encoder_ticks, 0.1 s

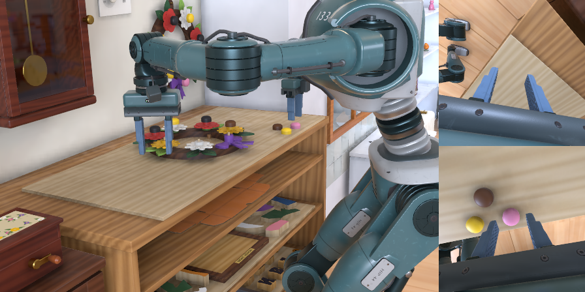R joints 57 125 -93 130 -95 54 -148, 159 -488 52, 0 0 -100, -43 -90 0, 46. L joints 90 42 -90 98 -90 90 -32, 476 181 145, 0 0 -100, 100 2 0, 46. Torso joints 334. Base. Camera 235 1350 492, 9 -96 -28, -100 -8 -4
2696,3469,986,3525,962,2667,362,46,3077,2524,1026,3167,1030,3075,1679,46,334,0,0,2048

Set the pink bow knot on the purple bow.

2693,3469,976,3517,958,2656,352,46,3078,2524,1027,3167,1030,3076,1679,46,334,0,0,2048
